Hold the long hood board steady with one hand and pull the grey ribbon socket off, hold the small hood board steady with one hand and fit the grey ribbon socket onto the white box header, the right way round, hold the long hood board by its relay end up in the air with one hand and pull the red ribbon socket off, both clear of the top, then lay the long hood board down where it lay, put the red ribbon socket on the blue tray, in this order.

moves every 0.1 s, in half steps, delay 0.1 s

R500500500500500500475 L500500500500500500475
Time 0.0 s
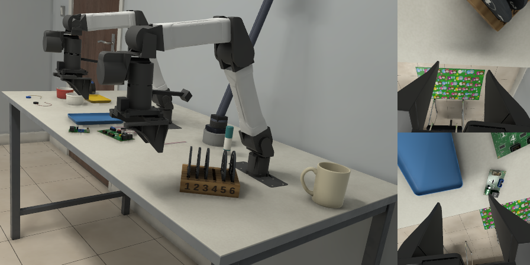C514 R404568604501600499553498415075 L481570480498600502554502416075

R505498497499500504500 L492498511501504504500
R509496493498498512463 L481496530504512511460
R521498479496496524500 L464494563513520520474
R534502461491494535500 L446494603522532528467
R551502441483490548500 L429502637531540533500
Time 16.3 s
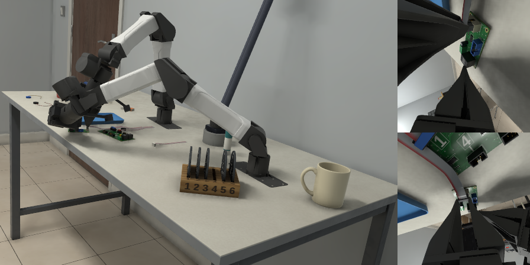C514 R413590586458590486528499404016 L401587580443544570507587451000

R585600565530492460500
R588602572533492456500
R590600572
hold
hold
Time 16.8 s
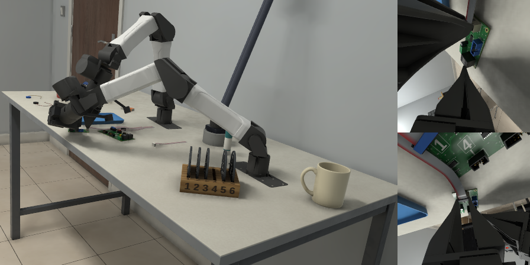C514 R413591587458590486529499404016 L401587580443544570507587451000

R558564547523494471500
R527530522512494486500
R498496500502496500500
R473466478492496513510 L551644485482496461500
R470462473492498515500 L540604492486498472500
R473462476 L527556498492500483500
R484462487495498507500 L516508498497502491500
R499466506500498498500 L512468500498504500500
R509458522506494489500 L521456497491504503500
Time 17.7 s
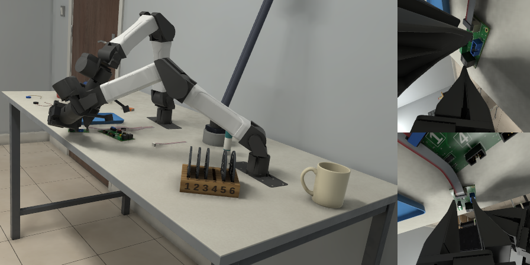C514 R411589585456589485529498404026 L401586580443543570506587451000

R519450535511490479500 L537450495479504507500
R525450550519484468500 L570448494459510514500
R533454566527478457494 L602446495440518521525
R539452575530474450500 L632448500427530527500
R545452580531470442500 L652456501417538530518
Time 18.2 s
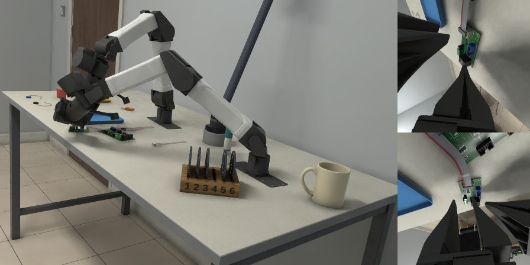C514 R411584590464593489532501405024 L407583579444550566503581442011

R548452582528470437500 L655474493411546527500
R548450582524470435500 L644490483409548525500
R543446577517472440500 L611492476409550525500
R536446568512476445500 L577494469409552525500
R530454555507480453500 L558518466409556517500
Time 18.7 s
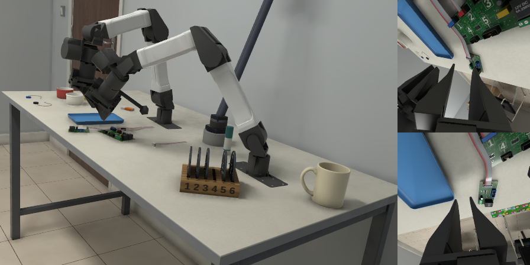C514 R413575600487599498543504410020 L429575583449565556477552418029

R524464540504486462500 L547540467407560510500
R522478528 L537538469410564509500
R520488515501492478500 L533546471412568505500
L539556467411570501500
L540550465411570499500
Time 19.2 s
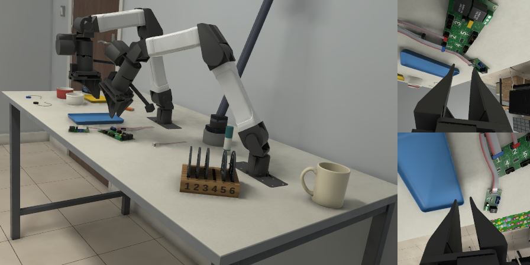C514 R415568609506600502550499413020 L438575583455582536443505418029

L537534467413572499500
L528520472417574500500
R502498500499498494500 L524514475419576500500
L524514475419578498500
L526516474420578494500
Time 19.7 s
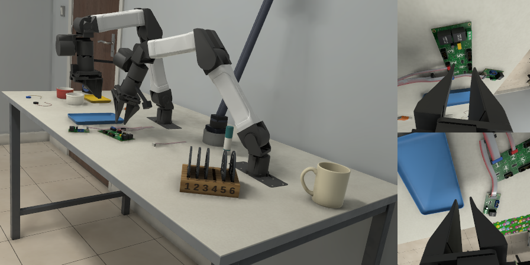C514 R416568609509600502551498414020 L443580582463592516419477446029

L526518474420578492500
L529524470421580488500
L533528467420580484500
L533530467418580482500
L535530467418580480500
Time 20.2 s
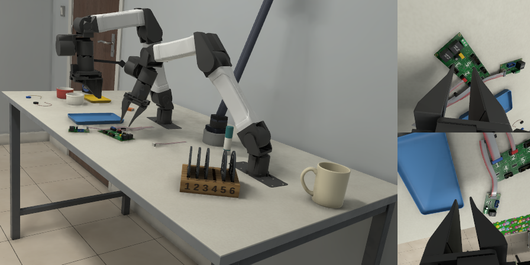C514 R416568609508600502551498414020 L448581581466594493406466501029

L532508473424578482500
L525488480431574488500
L516506488441566489500
L509530495449556490500
L504536499461542492500
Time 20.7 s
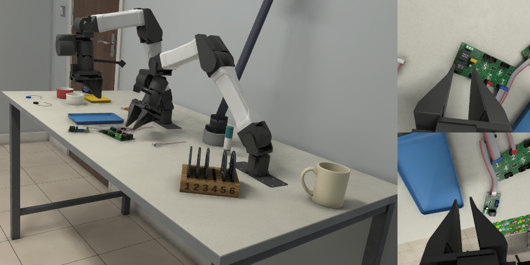C514 R416568609508600502551498414020 L453584578467590472414484549029

L500534500472528496500
L496530501480518499500
hold
hold
hold
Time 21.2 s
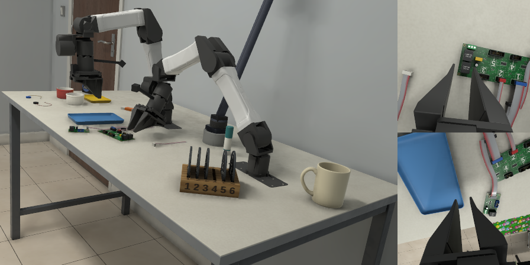C514 R416568609508600502551498414020 L454587578465587465423495564029

L504526503494504497500
L506532503495504495500
L509538507499504494500
L510546514501506492500
L510550516
L509554518503506492500
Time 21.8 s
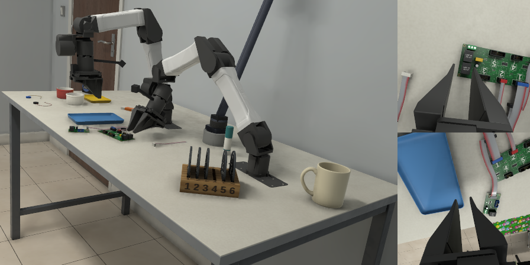C514 R416568609508600502551498414020 L454588578465587465423496564029

L509558518
L510558514
L508556511
L509550509
hold
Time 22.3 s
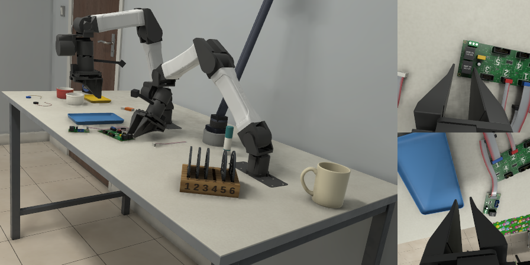C514 R416568609508600502551498414020 L454592579466587466424496565029

hold
hold
hold
L509534509499504492471
hold
hold
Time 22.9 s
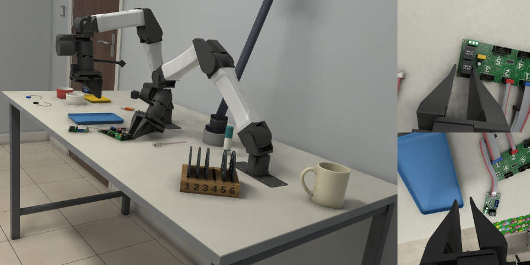C514 R416568609508600502551498414020 L454592579465587466424495565014

hold
R504498499 L509528507
R523490497499500494500 L504494511503504496500
R543480494499502496500 L500460510504504499500
R567474488 L502446500498506502500
R586472479499506496500 L501434492491508509500
R593476457496506499500 L489420494486516524500
R590488439491508503500 L474402498484524540500
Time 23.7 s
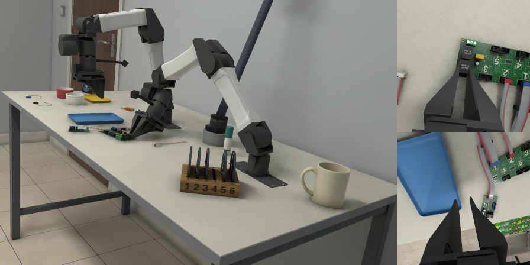C514 R421567608508600503552498415020 L455591578466587465424497565014

R590500429 L468394499476530555500
R592510425 L465392503470534564500
R586520424496508499500 L467398503468532566500
R579526429498508498500 L475406502469528560500
R565524441499506496500 L482414501474522551500
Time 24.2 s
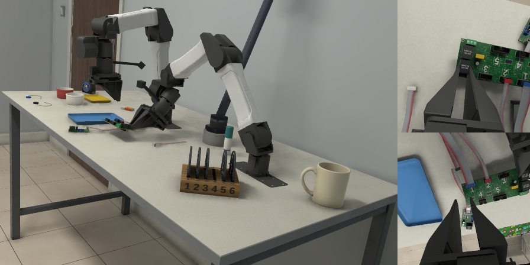C514 R436566599509600503553498415020 L454583576449576460434495575014

R547524456 L483422504484516542500
R530522472501508496500
R517520482 L488440510498506528500
hold
R506516489501504496500
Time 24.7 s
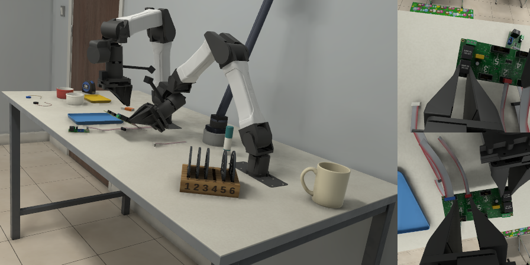C514 R446568591509600503553498415020 L452577574433560457444496582014

hold
R505516491
R503516490
R499520494499500494500
R495526495
R491538493497500491500
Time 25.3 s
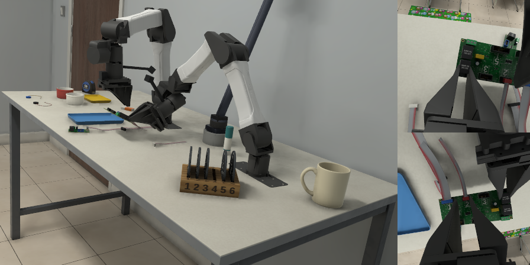C514 R446568591509600503552498414020 L452576575430557457444495583014

R491546491496498489500
R491550491
R491548491
R493540491497498493500
R493532491
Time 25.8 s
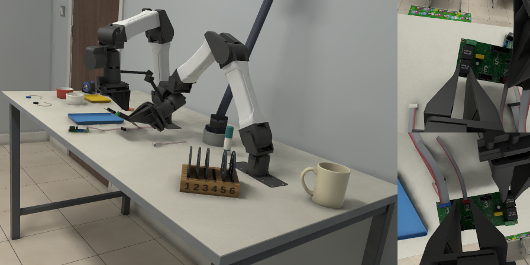C514 R445572591512599503551496414020 L452576575430557457444495583014

hold
hold
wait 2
R497518493499502496500
R496518489500504498500
R494520489
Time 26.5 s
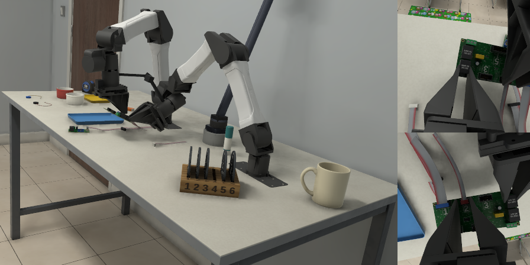C514 R444575590513599502552495414020 L452576575430557457444495583014

hold
R494518489500506498500
hold
hold
hold
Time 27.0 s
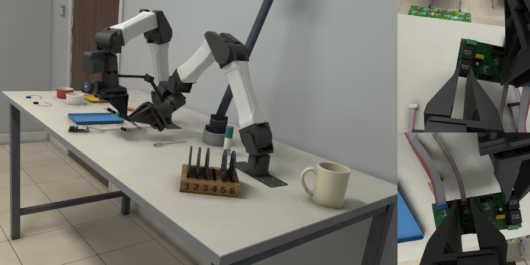C514 R444576590513599503551496414020 L452576575430557457444495583014

hold
R497500491494500501500
R501488492490496500500
R501486494488494500500
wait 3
R499488494
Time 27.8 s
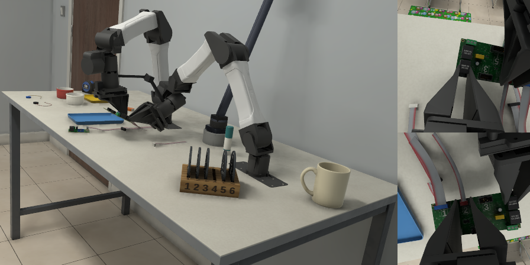C514 R444576590514599503552495415020 L452576575430557457444495583014

hold
R497488493490496502500
hold
hold
R497488493490498502480
hold
R499488492
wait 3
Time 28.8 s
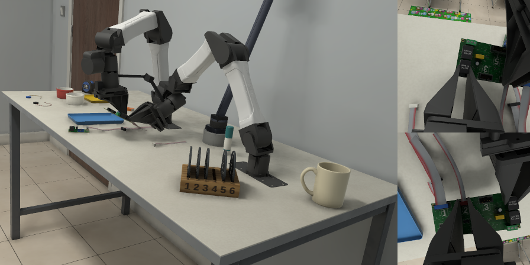C514 R444576590514599502553495416013 L452575575430557457444495583014

R499488492490498502510
R499488492490498502504
hold
R499486494
R499484494
hold
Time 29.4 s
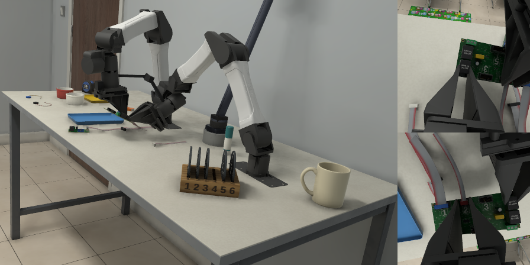C514 R444575590514599502553494416017 L452575575430557457444495583014

hold
hold
R499488492490500502482
hold
hold
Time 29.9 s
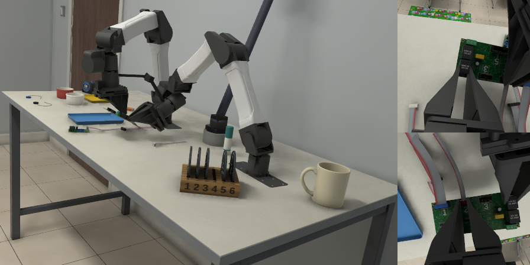C514 R444575590513599502553494416011 L452575575430557457444495583014

hold
hold
R499488494
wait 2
R517474509497500493500 L502480500499502504500
R535460525504500486500 L505496495496502497500
R547446537512500488500 L510508489493504491500
R558434547518500489500 L512518486492504487500
R564422556522500489500 L514520486492504485500
R570414561522500489500
R566414556520500491500 L513524482490502484500
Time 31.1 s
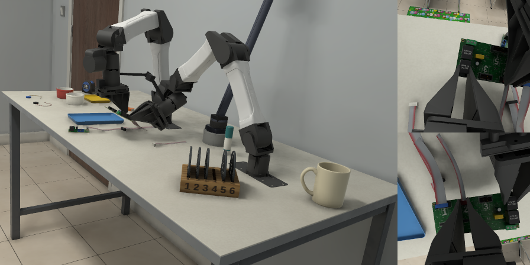C514 R445573591513599505554497416011 L452575575430557458445494583014

R558422547513500492500
R533444523504502499500 L504510486495500493500
R512460504497502504500 L500500490496500497500
R497468493490502502500 L497486493499498504500
R486472488482502499500 L494474499502498510500
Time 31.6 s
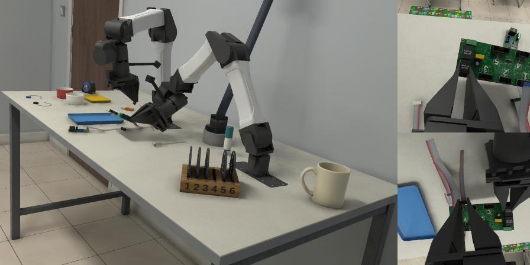C514 R452565597516598512555501416011 L453577575431559457446498584014

R474482486478502501500 L491464503506498515500
R466494485475502502500 L489456504507498519500
R466498485 L489456504
L489456504
hold
